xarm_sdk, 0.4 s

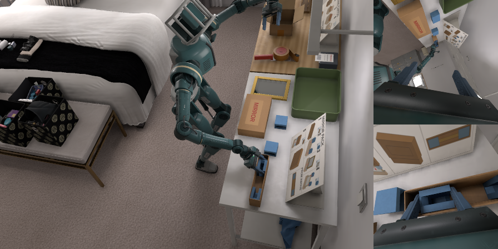R 523 -505 846, 65 -1 -76, -4 -100 -1, 69. L 462 204 1241, 6 -88 -47, 80 -24 55, 88. Base. Camera 635 -1440 2491, -29 55 -78, 95 27 -17
right.set_servo_cartesian([523.1, -504.9, 846.1, -178.9, -40.6, -2.9])
right.set_gripper_position(534)
left.set_servo_cartesian([461.9, 203.5, 1241.3, 131.0, 43.6, 35.1])
left.set_gripper_position(683)
base.move(0.0, 0.0, 0.0)

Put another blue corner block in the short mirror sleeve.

right.set_servo_cartesian([522.9, -504.9, 845.0, -178.9, -40.5, -3.0])
right.set_gripper_position(650)
base.move(0.0, -0.2, 0.0)
